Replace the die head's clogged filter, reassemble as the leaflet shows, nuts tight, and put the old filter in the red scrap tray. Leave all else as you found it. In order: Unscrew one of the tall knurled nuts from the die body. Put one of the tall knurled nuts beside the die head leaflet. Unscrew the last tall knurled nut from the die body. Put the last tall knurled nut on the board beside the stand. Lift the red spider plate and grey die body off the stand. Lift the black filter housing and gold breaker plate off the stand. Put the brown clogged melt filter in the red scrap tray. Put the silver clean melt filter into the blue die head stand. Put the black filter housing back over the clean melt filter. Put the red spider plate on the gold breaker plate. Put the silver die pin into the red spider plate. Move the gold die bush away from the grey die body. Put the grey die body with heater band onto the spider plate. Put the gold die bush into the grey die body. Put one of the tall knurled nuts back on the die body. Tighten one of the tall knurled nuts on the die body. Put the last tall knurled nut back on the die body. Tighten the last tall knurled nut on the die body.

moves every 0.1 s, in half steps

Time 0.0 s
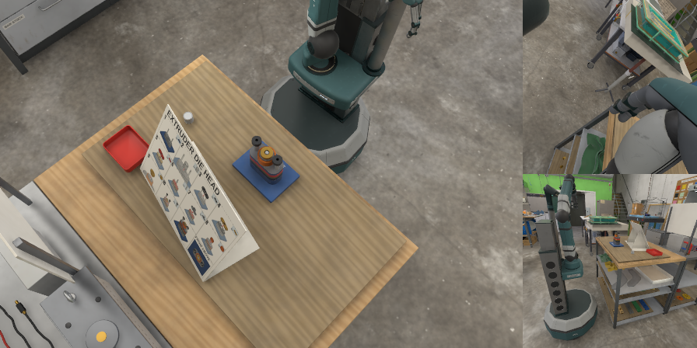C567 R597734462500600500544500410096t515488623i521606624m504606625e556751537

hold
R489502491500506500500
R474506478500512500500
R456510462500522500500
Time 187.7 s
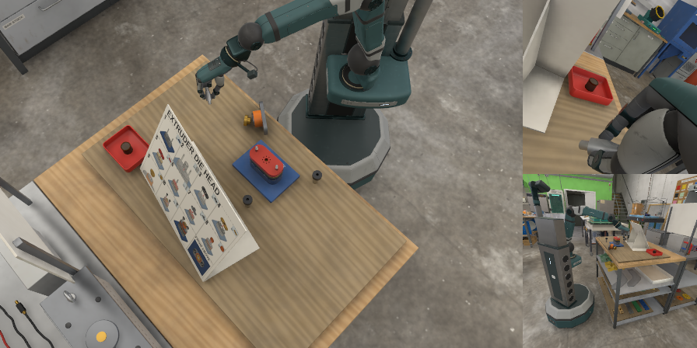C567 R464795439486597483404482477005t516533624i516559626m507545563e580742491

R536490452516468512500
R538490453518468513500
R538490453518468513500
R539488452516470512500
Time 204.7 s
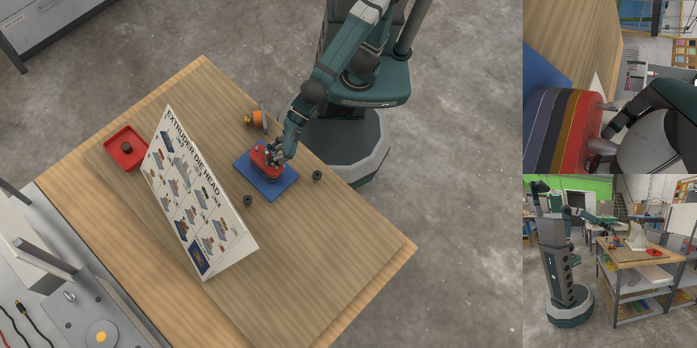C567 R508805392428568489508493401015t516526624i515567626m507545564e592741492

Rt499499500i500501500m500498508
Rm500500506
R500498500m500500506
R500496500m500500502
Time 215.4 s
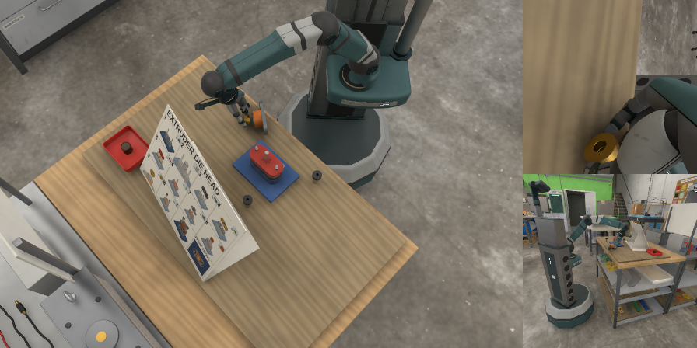C567 R491825437538582458517539591022t515520624i515572626m506544574e549759473

Rt501510498i501489497m500500497
Rt502515497i502485496
R500498500t501514497m500500497
R497490500499498502500t501515497m500500497
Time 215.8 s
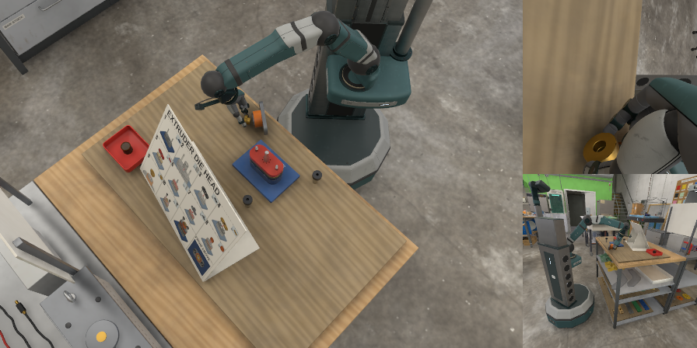C567 R491825437538582457516539590020t515522624i516569625m506544571e549759473

R496482502496498505500m500500497
R495478503495498506500m500500497
R493478502495498506500m500500497
R489486501494498510500
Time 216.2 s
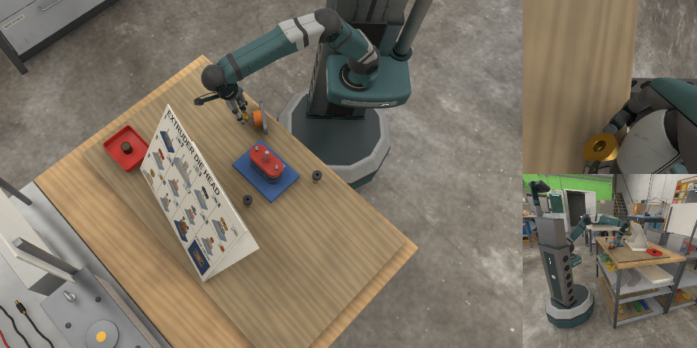C567 R489821437535582455513543589020t515522624i516570625m506544567e550758474

R486492501490496515500m500500497
R480492504486494519500
R473492503483492525500m500500497
R469492505481490531500
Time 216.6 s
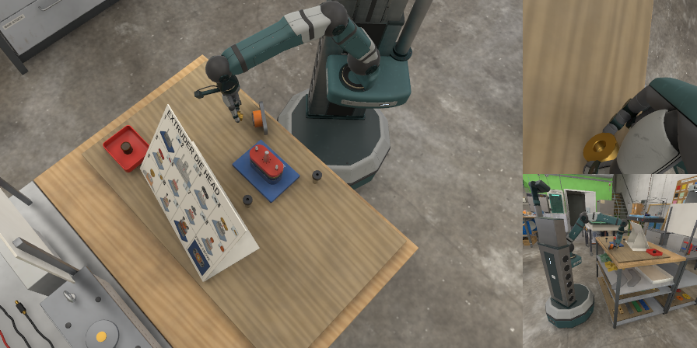C567 R484820437524582448501554584020t515522624i516570625m506544564e554754478

R469492505483490532500
R472492505484492531500m500501499
R472494505485492532500
R471494506486490535500
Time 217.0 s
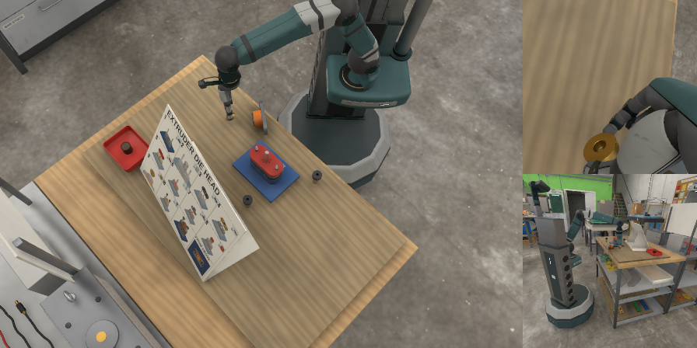C567 R477818438509579440481561577020t515522624i516570625m506545563e561749482

R469494508486490535500
R471494509488490535500
R471496509490490533500
R471496509491492535500
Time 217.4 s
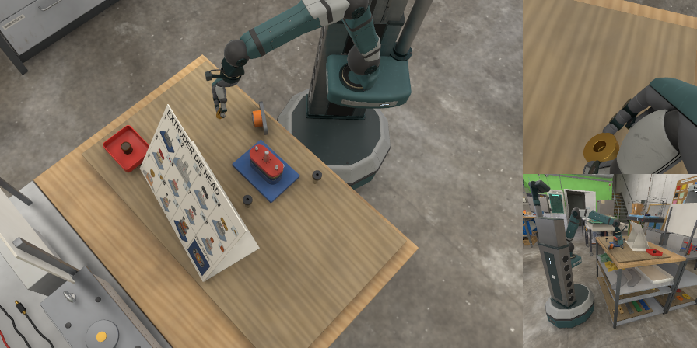C567 R470817439495575434461560570020t515522624i516570625m506545563e568746486

R470498511491492535500
R471498512493492536500
R471498512493492536500
R473498513496492536500
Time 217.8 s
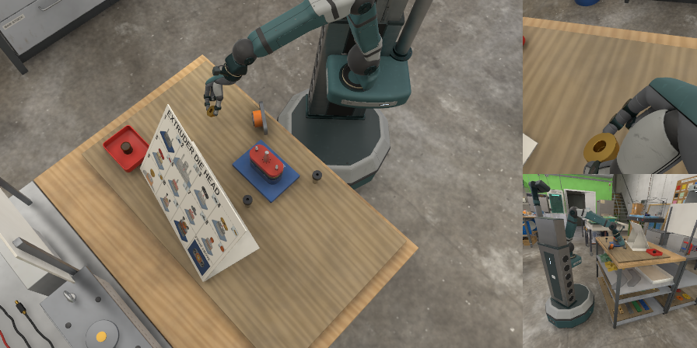C567 R463817441481568429442550564020t515522624i515570625m506545563e573744489

R473500513496494536500
R473502513497494537500
R473504513497494537500
R471506515499496538500
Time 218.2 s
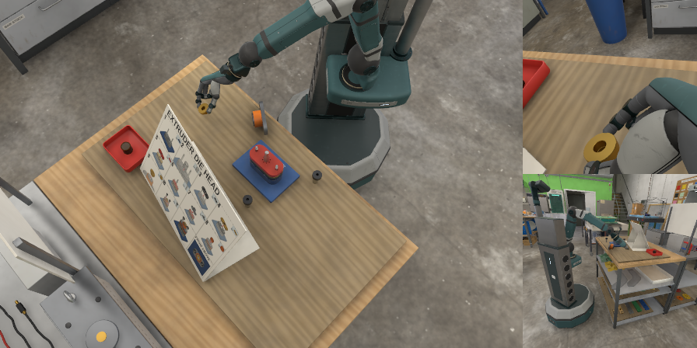C567 R457817443467559427427534560020t515522624i515570625m506545563e575744490

R473508516500496537500
R474510515501496535500
R474512515501498535500
R474520515501498535500
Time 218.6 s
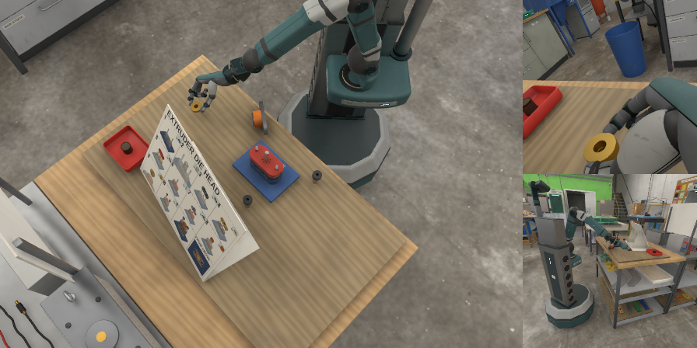C567 R451819446455550426420513558020t515522624i515569625m506545563e571744490

R477526514501498533500
R485528508502500523500
R493524505501500511500
R499514502t503515497i501487497
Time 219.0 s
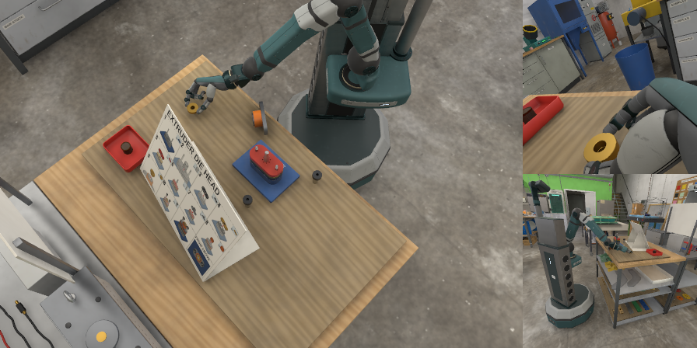C567 R448824448449544426418501557020t515522624i515569625m506545563e565747489

hold
R500500500
hold
hold
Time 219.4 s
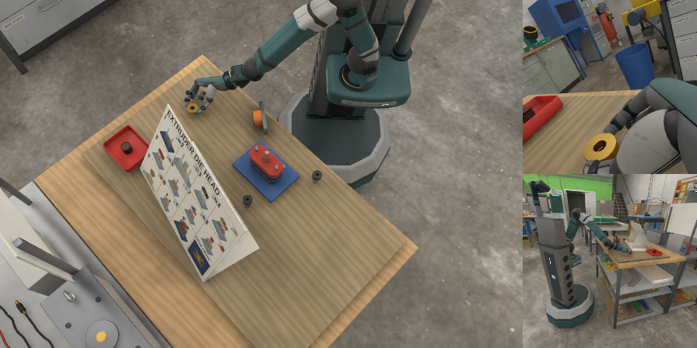C567 R448824448449544426418501557020t516522624i515570625m506545563e564747489

R500504500
R500508500
R500512500
R500510500
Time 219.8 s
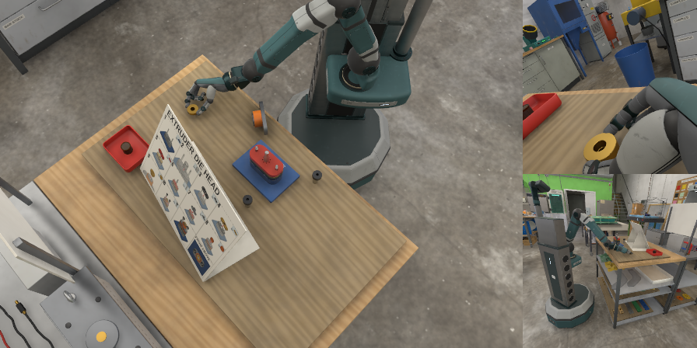C567 R448826448449544426418501557020t516522624i515570625m506545563e563748489

hold
Rt500514496
hold
R500500500
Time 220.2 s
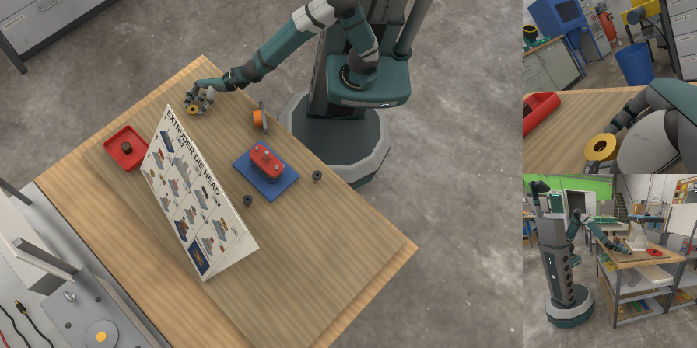C567 R448827448449544426418501557020t515522624i515570625m506545563e563748488

Rt501511498i502490498
Rt501504500i501496500
Rt501499500i500501500
Rt500497500i499503500
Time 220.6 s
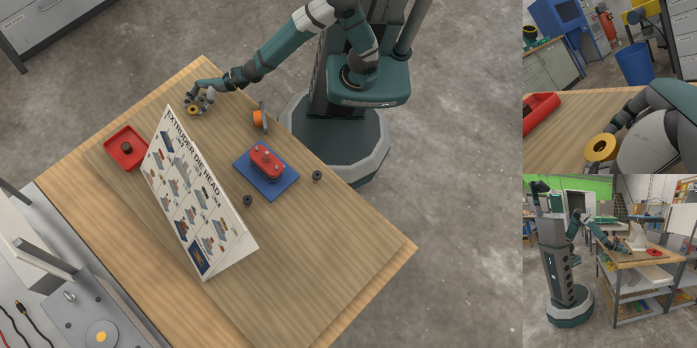C567 R448827448449544426418501558022t515521624i515571625m506545563e563748488

Rt500495500i499505500
Rt500488500i500513500m500499505
Rt500490500i500511500m500498507
Rt500494500i501507500m500498508
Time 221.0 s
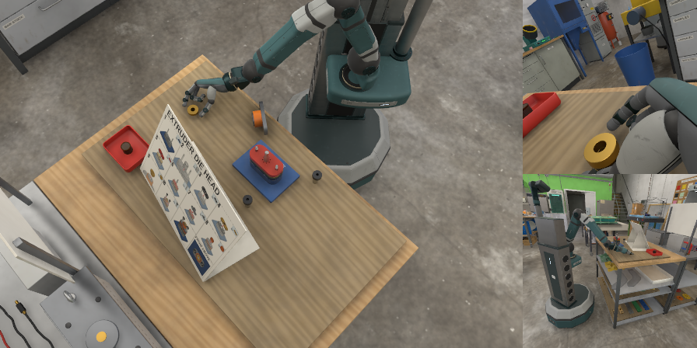C567 R448827448449544426418501557037t515511624i514583625m506543568e563748488

Rm500500506
Rm500501504
Rm500501503
hold
R500498500
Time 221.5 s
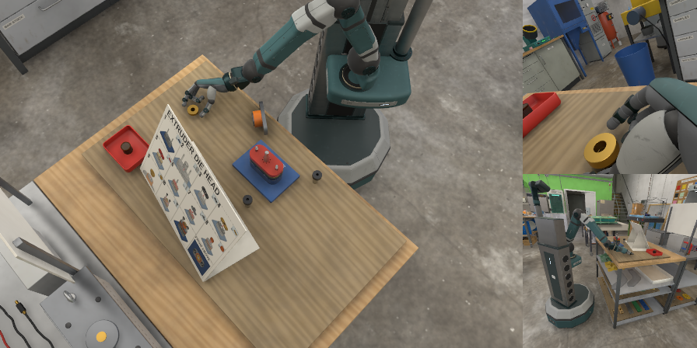C567 R448827448449544426418501557038t515510624i515583625m506544574e563748488

R500496500
R500494500
R500486500
R500476500
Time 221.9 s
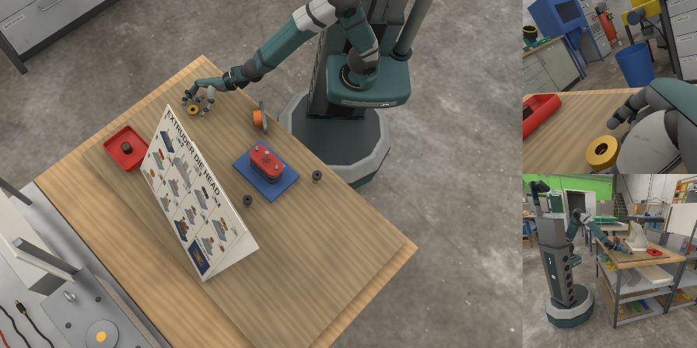C567 R448825448449544426418501558038t515510624i515583625m506544574e564747489

R500460500
R500450500
R503464500
hold
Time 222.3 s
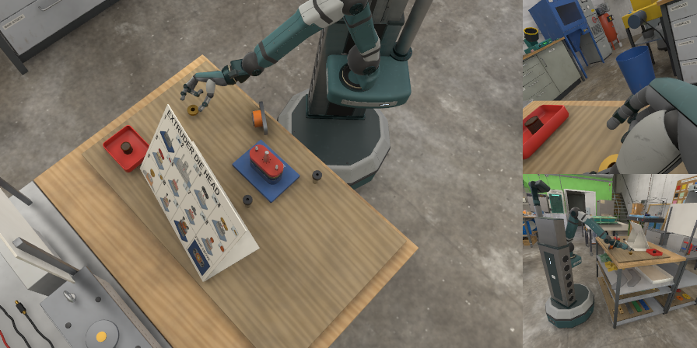C567 R448817448449544426418501558038t515510624i515583625m506544574e568745490

hold
hold
hold
Rt500497501i501503501m500500505
Rt500491501i502511501m499502521
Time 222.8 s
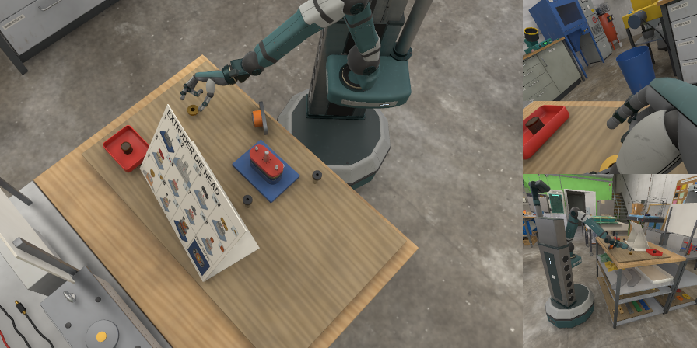C567 R448817448449544426418501557041t515509625i515585626m506543577e569745490

Rt500483500i504515500m498522542
Rt500481498i505518498m498555545
Rm499554530
Rm500542509
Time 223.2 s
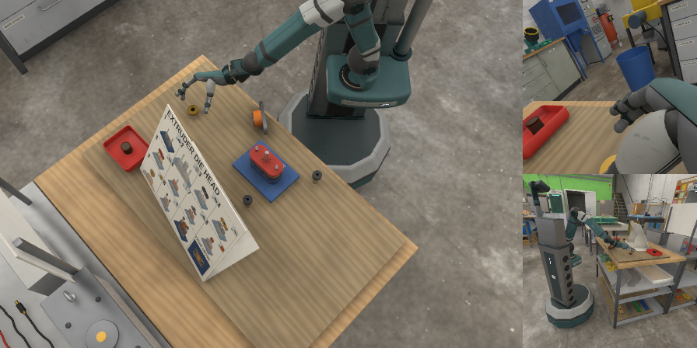C567 R448817448449544426418501557095t515490623i520605624m504594626e569745490

Rm500519500
hold
hold
R514494493507496498500t500517501i500489501m500489500
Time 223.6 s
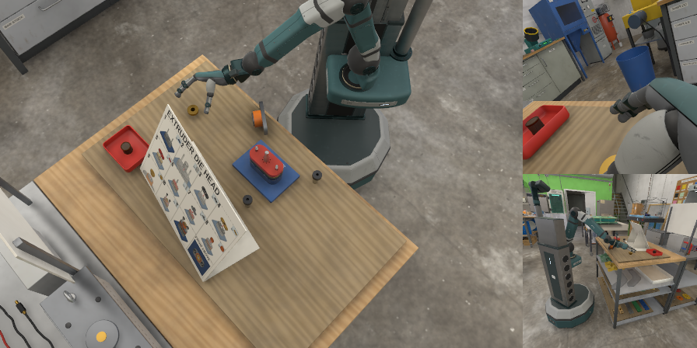C567 R448817448449544426418501557096t515489623i521605624m504606626e569745490

R533488486515490495500
R550482479522486493500i500487501m500489500
R559482477528482492500i500496500
R563480475529478491500t500501500i500496500m500495500
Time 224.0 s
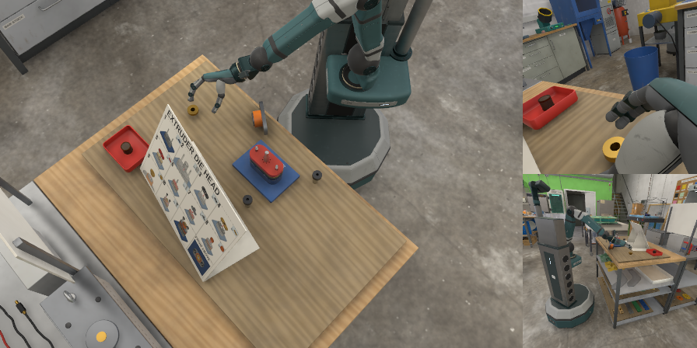C567 R459814444460559430412496548072t515505624i521592626m504593626e578743492

R566480475529478491500i500497500m500495500
R565482477529476491500t500501501i500501500m500500499
R564482478529476491500t500506500i500499500m500500499
R562482480529474491500t501500500i500498500m500499500
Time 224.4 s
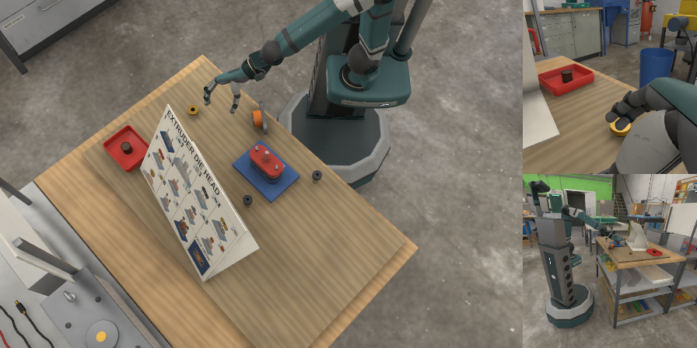C567 R473810440475575439405493531068t515508625i521590626m504591625e589741495

R562484480528474492500t500499500
R563486483528474492500
R563488485528474492500m500499500
R561488484525472492500
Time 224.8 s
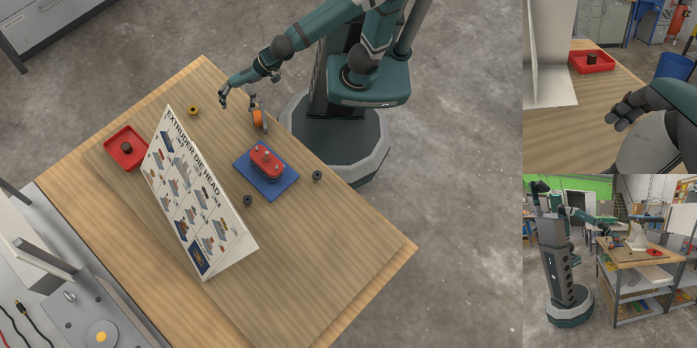C567 R487808438489587452401494511068t515505625i521588626m504589625e597740498

R560490486525472492500
R560492488525472492500
R558498491524472494500
R545508494518478494500
